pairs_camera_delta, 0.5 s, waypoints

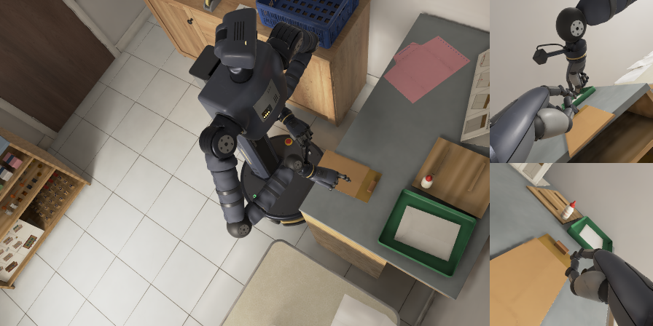R 358 75 1629, 40 38 84, 87 14 -48, 0, tips 33 78 94, 29 110 121, 6 40 64, -10 38 59, -22 37 55. L 265 -65 1704, 57 74 35, -24 -26 93, 0, tips 33 -78 94, 29 -109 122, 5 -40 64, -10 -38 59, -22 -38 54. Base. Camera 2454, -25 -35 -90

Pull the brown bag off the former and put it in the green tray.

R: position x=+148 y=-8 z=-53 rotation rx=+5.0 ry=-1.7 rz=+11.6 thumb thumb_x=+0 thumb_y=+0 thumb_z=+0 index index_x=+0 index_y=+0 index_z=+0 middle middle_x=+0 middle_y=+0 middle_z=+0 ring ring_x=+0 ring_y=+0 ring_z=+0 little little_x=+1 little_y=+0 little_z=+1 | L: position x=-2 y=-2 z=-1 rotation rx=-0.8 ry=+1.1 rz=+0.7 thumb thumb_x=+0 thumb_y=+0 thumb_z=+0 index index_x=+0 index_y=+0 index_z=+0 middle middle_x=+0 middle_y=+0 middle_z=+0 ring ring_x=+0 ring_y=+0 ring_z=+0 little little_x=+0 little_y=+0 little_z=+0 | base forward=+0 left=+0 turn_left=+0.0
